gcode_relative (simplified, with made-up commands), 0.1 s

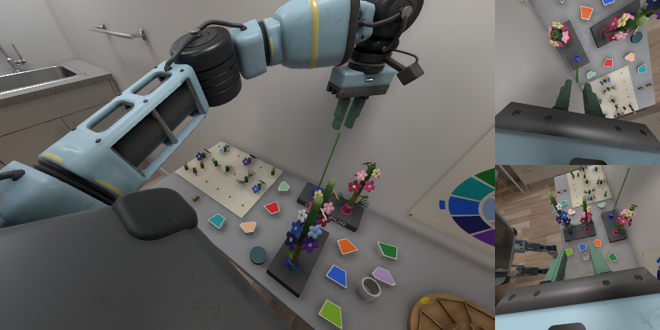R 463 -91 329, -8 67 -73, 99 12 0, 42. L 624 174 294, 0 0 -100, -83 56 0, 23. Base. Head 44 42. Camera 177 58 521, 53 52 -67, 70 -71 0

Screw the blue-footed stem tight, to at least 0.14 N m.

T2 G91 G1 X0.3 Y-0.6 Z-8.7 A0.0 B0.0 C0.0 S19.8
